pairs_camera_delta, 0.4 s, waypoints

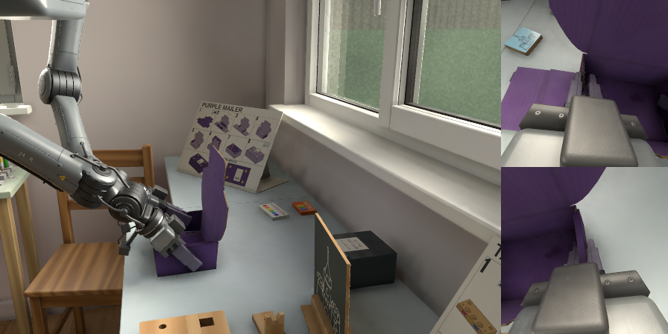R -130 217 1025, 62 69 38, 27 27 -93, 14. L -176 139 1207, 83 44 35, 25 27 -93, 14. Base. Camera 525, -1 -96 -29

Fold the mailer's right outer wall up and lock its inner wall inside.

R: position x=+1 y=+11 z=+4 rotation rx=+0.7 ry=+0.4 rz=-1.9 grip=-2 | L: position x=-30 y=-41 z=+11 rotation rx=-2.2 ry=-2.4 rz=+8.1 grip=-14 | base forward=+0 left=+0 turn_left=+0.0
